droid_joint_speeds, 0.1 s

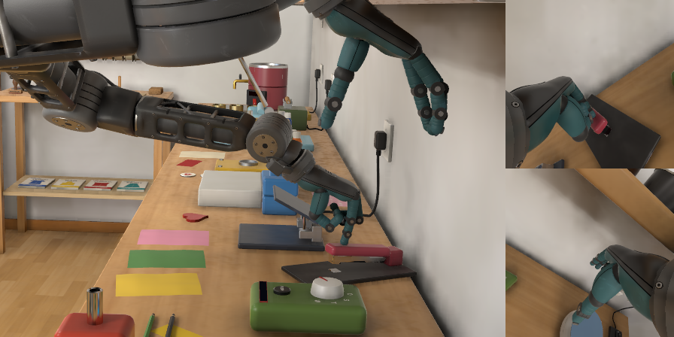R joints 97 23 -82 104 -118 93 -102, 530 10 344, 0 0 -100, 100 0 0, 96, tips 15 -12 123, 21 106 124, 4 106 125, -13 107 122. L joints 1 64 -11 97 49 -39 19, 557 484 68, 17 2 -98, -98 0 -17, 0, tips 21 -44 80, 17 -48 124, 6 -44 74, -10 -40 66. Torso joints 364. Camera 385 -885 465, 1 98 -20, 100 0 3

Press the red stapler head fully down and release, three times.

[0.00, 0.00, 0.00, 0.00, 0.00, 0.00, 0.00, 0.00, 0.000, 0.000, 0.000, 0.000, 0.000, 0.000, 0.000, 0.000, 0.000, 0.000, 0.000, 0.000, -0.03, -0.06, -0.03, -0.05, -0.07, 0.07, 0.00, 1.00, 0.000, 0.000, 0.000, 0.000, 0.000, 0.000, 0.000, 0.000, 0.000, 0.000, 0.000, 0.000, 0.000]
